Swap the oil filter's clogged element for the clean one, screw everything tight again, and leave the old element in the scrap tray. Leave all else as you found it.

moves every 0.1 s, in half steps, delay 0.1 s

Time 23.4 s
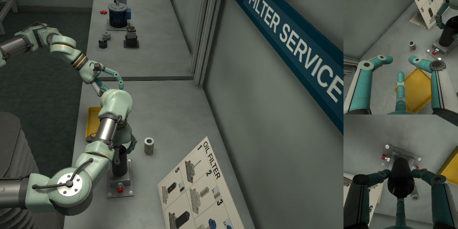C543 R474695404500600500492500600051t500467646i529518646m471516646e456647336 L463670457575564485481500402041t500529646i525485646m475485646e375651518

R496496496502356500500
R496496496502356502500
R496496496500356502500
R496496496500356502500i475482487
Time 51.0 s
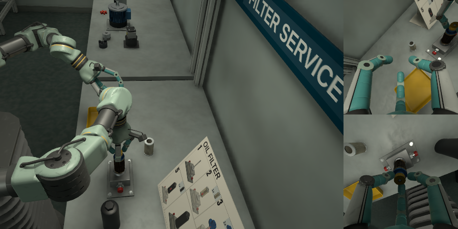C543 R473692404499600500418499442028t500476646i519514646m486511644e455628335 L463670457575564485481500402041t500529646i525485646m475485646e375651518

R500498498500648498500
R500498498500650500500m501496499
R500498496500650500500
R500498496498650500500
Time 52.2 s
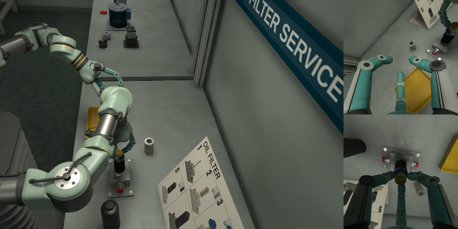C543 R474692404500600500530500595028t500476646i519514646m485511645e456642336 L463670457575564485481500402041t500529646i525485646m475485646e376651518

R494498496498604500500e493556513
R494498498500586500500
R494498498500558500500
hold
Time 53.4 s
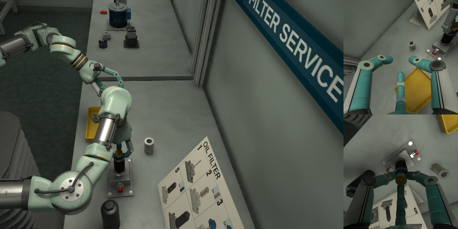C543 R473692404500600500583500556025t500480646i518511646m482511646e455653338 L463670457575564485481500402041t500529646i525485646m475485646e375650518

Rt500502499i496498498m504497498
Rt500506497i490494495m511493495
Rt500508496i489493494m513492494
Rt500509496i487492493m514492494
R496496496500468500500t500509496i487492493
R496496496502424500500
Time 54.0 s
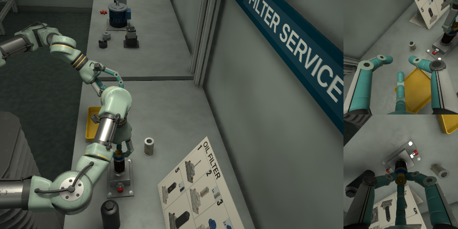C543 R474693404500600500582500557021t500482646i516510646m484510646e455653339 L463670457575564485481500402041t500529646i525485646m475485646e375651518

R496496496502386500500t500510495i487491492m513492492
R498496496502366500500t500511494i485489491m516491491
R498496496502358500500t500513493i483488489m518490489
R498496496502356500500t500514493i482487489m519489489
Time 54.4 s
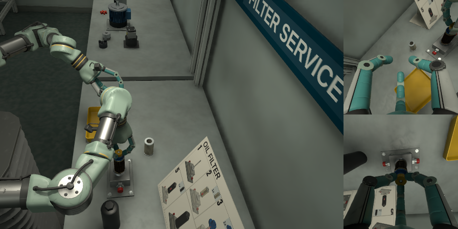C543 R473693404500600500536500593020t500483645i515510646m484510646e456649337 L463670457575564485481500402041t500529646i525485646m475485646e375650518

R498496496502356500500
R498496496500356500500
R498496496500356500500i483487489
R498496496500356500500
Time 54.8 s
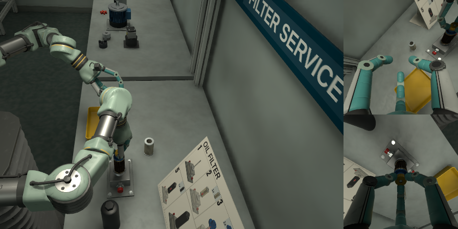C543 R473693404500600500457500590020t500483645i515510645m484509646e456643336 L463670457575564485481500402041t500529646i525485646m475485646e375650518

R498496496502356500500
R498494496502356500500
R498496496502356500500
R498494498502356500500e499476508
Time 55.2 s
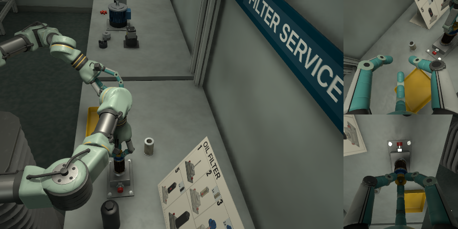C543 R474693404500600500405500531020t500483645i515510645m484509646e456637335 L463670457575564485481500402041t500529646i525485646m475485646e375650518

R498496498500356500500
R498494498500356500500
R498496498502356500500
R498494498502356500500i484486489
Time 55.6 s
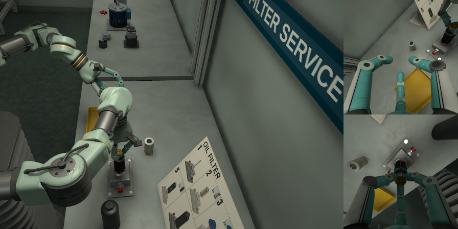C543 R474693404500600500412500453020t500482645i515509645m484509646e456633335 L463670457575564485481500402041t500529646i525485646m475485646e375650518

R498494496502356500500
R498494496502356500500
R498496496502356500500
R498496498502356500500e497486510
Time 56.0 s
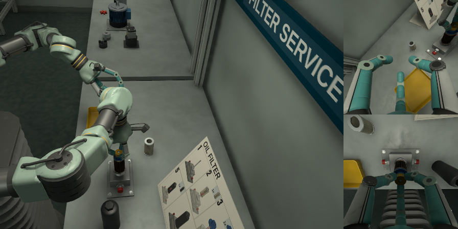C543 R474692404500600500473500404020t500482645i516509645m484509645e456629335 L463670457575564485481500402041t500529646i525485646m475485646e375650518

R498494498500356500500
R498494498500356500500
R498494498502356500500
R498494498502356500500
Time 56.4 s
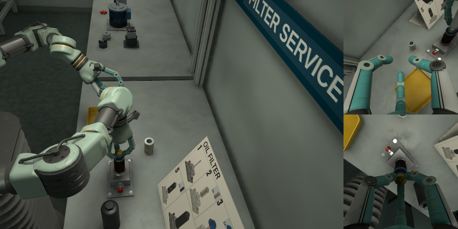C543 R474692404500600500551500414020t500482645i516508645m484509645e455626336 L463670457575564485481500402041t500529646i525485646m475485646e375651518

R498494496502356500500
R498496496502356500500
R498494496502356500500
R498494498502356500500
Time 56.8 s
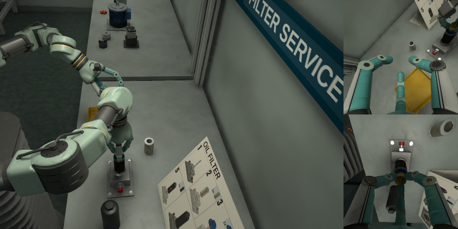C543 R474692404500600500597500477020t500482646i516508645m485509645e454623336 L463670457575564485481500402041t500529646i525485646m475485646e375651518

R496494496500356500500m517489490
R498494496500356500500
R498494496500388500500e493482508
R498494496502432500500
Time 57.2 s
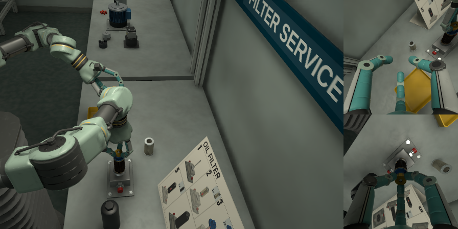C543 R474692404500600500584500554020t500482646i516508646m485509645e454620337 L463670457575564485481500402041t500529646i525485646m475485646e375651518

hold
hold
hold
hold
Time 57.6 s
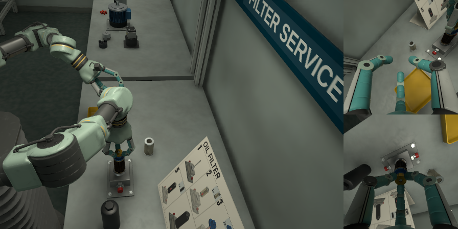C543 R474692404499600500571500570020t500482646i516508646m485509645e453618337 L463670457575564485481500402041t500529646i525485646m475485646e375651518

R498494496500502498500t500510495i489491493m511492494
R498496496500506498500t500502499i497498499m503498499
R498496496500520500500t500499500i501500500m499500500
R496496496500540500500t500498500i502501500m498501500
R496496498500574500500t500497500i502502500m497501500
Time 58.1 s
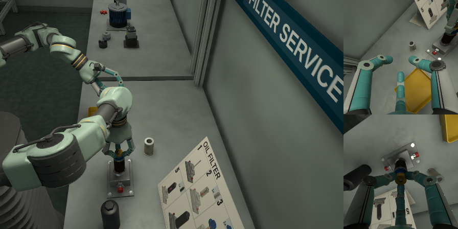C543 R474692404500600500573500568023t500481646i518509646m484510646e453618337 L463670457575564485481500402041t500529646i525485646m475485646e375651518

R496498498498606500500t500495500i504503500m495502500
R498498498498626500500t500495500i504503500m495503500
R498498498498636500500i503503500
R498498498500638500500t500498500
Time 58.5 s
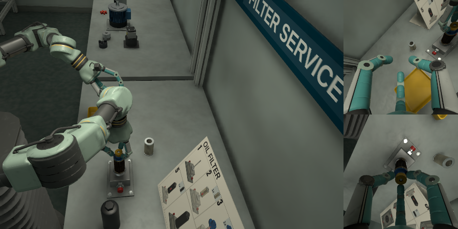C543 R474692404500600500597500524032t500476646i522511646m480512646e453619337 L463670457575564485481500402041t500529646i525485646m475485646e375651518

R498498498500640500500t500498501m498501501
R498498498500640500500
R498498498500642500500
R498498496498642498500
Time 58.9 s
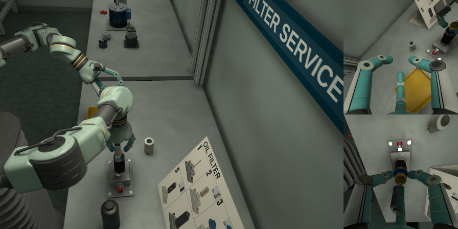C543 R474692404499600500586500449037t500473647i523513646m477514647e454620337 L463670457575564485481500402041t500529646i525485646m475485646e375651518

R498498496498640498500
R496498498498640500500
R496498498500640500500
R498498498500640500500
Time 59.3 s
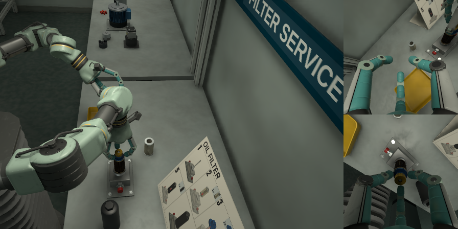C543 R474692404500600500525500403038t500473647i523513646m477514647e454622337 L463670457575564485481500402041t500529646i525485646m475485646e375651518

R498498498500640500500
R498498498500640500500
R496498496498640500500
R496498498498640500500
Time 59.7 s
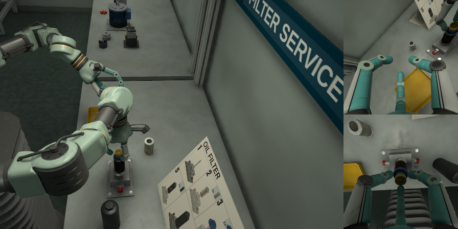C543 R474692404499600500449500414038t500473647i523513646m477514647e455624336 L463670457575564485481500402041t500529646i525485646m475485646e375651518

R498498498498640500500e504524504
R498498498498642500500
R498498498498642498500
R498498498498640498500
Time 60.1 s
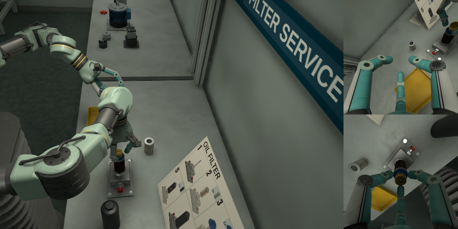C543 R474692404499600500403499476038t500473647i523513646m477514647e455627336 L463670457575564485481500402041t500529646i525485646m475485646e375651518

R496498498500640498500
R496498498500640500500
R496498496500640500500
R498498498500640500500
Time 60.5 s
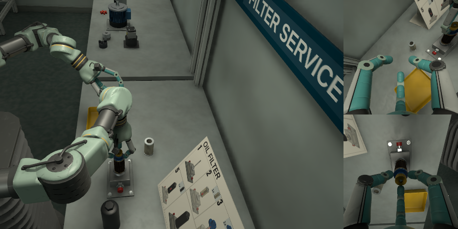C543 R473692404500600500414500552038t500473647i523513646m477514647e456630335 L463670457575564485481500402041t500529646i525485646m475485646e375651518

R498498498498640500500e502534506
R498498498498640500500
R498498498498640500500
R498498498500640500500
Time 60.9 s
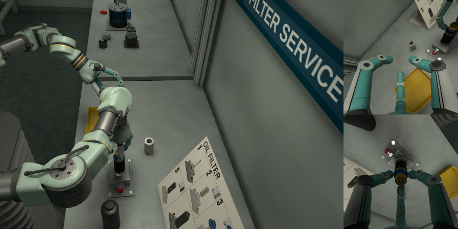C543 R474692404500600500476500597038t500473647i523513646m477514647e456635335 L463670457575564485481500402041t500529646i525485646m475485646e375651518

R498498498500638500500
R498498498500620500500
R498498498498598498500e497556512 Le502502500
R496498498498582498500
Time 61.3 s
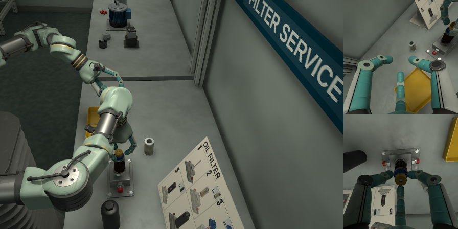C543 R474692404500600500550500587038t500473647i523513646m477514647e456640335 L463670457575564485481500402041t500529646i525485646m475485646e375651518

R496498498500570500500
R496498498500548500500
hold
hold
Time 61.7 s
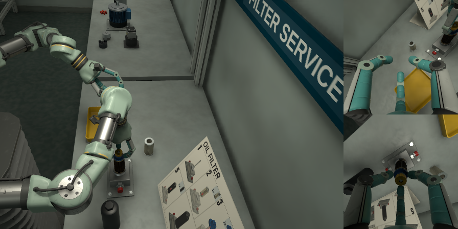C543 R473692404500600500581500559038t500473647i523513646m477514647e455652338 L463670457575564485481500402041t500529646i525485646m475485646e375651518

R498498498500502500500
hold
Rt500502500i499499500m502499500
Rt500510500i492495500m509495500
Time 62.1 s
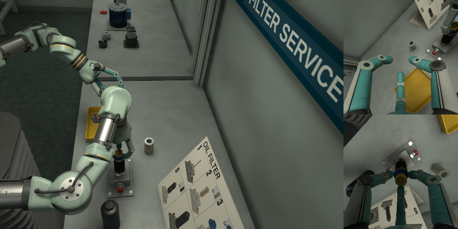C543 R473692404500600500583500556038t500473647i523513646m477514647e455653339 L463670457575564485481500402041t500529646i525485646m475485646e375651518

Rt500504499i496498499m505497498
Rt500501500i499500500m502499500
Rt500504500i496498500m504498500
Rt500504501i497498501m499500501
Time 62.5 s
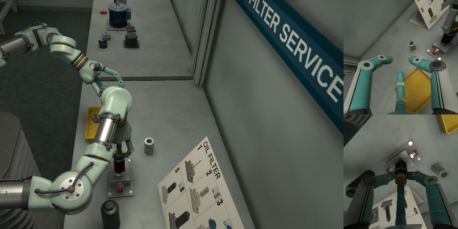C543 R474693404500600500583500556027t500478646i518511646m482511646e455653339 L463670457575564485481500402041t500529646i525485646m475485646e375651518

Rt500505500m499500500
Rt500503498i497498498m505497497
Rt500507496i492495495m511494495
Rt500508496i490494494m512493495
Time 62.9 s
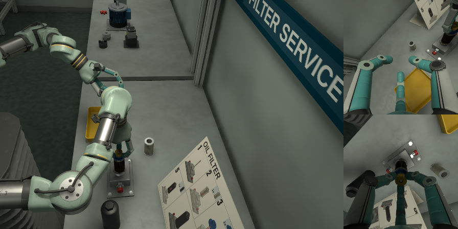C543 R473692404500600500583500556023t500481647i516510647m482510646e455653339 L463670457575564485481500402041t500529646i525485646m475485646e375651518

R498496498500498500500t500509496i489493494m513493495
R498496498500468500500t500511495i487492493m514493493
R498496498502424500500t500512494i486492492m515492492
R496496498502386500500i485491492
